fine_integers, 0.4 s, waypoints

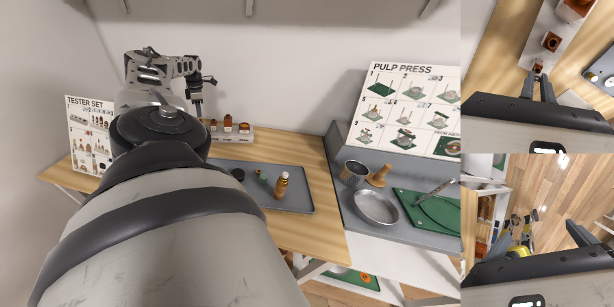R 293 -278 362, 0 0 -100, 0 -100 0, 110. L 190 763 134, 0 0 -100, -18 -98 0, 14. Base. Head 68 43. Camera 71 77 514, 27 67 -69, 93 -38 0
29255,-27809,36228,-31410,3,-7,11000,19006,76265,13447,-31251,2848,-35,1352,0,0,0,11863,7555

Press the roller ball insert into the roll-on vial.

29249,-27813,36226,-31411,2,-6,11000,19369,76291,12803,-31253,2860,-32,33,0,-2,2,11849,7553
